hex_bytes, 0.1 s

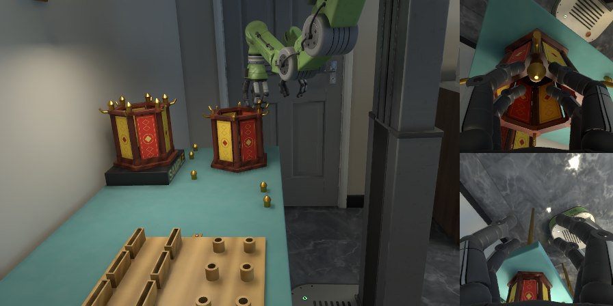R 280 263 1639, 0 100 0, 85 0 -52, 51, tips 18 -33 147, 18 33 147, -18 32 146, -18 -32 146. L 81 242 1319, -6 100 -2, 40 0 -92, 30, tips 18 23 147, 18 -23 147, -18 -23 147, -18 23 147. Base. Camera 455, -2 31 95, 100 6 0

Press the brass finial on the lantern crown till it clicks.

800800800800800800997800800800800800800800800800800800800800800800800800800CF68007D98008008218008008218008007D9800800800800
